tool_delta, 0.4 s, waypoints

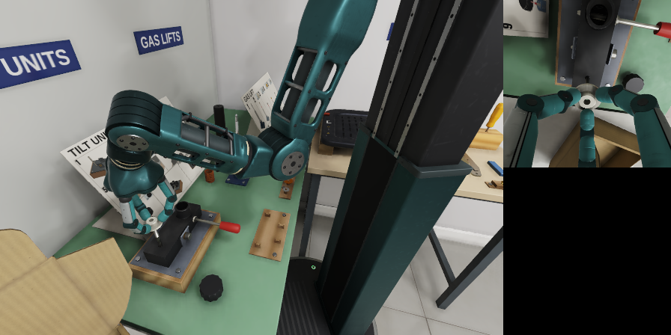R -213 356 333, 0 100 0, 80 0 -59, 23, tips 0 -18 152, 18 10 153, -18 10 153. Base. Camera 529, -1 57 82, 100 1 0

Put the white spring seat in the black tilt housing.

R499501508500500500486t500516492i479488488m521488488 B500500500
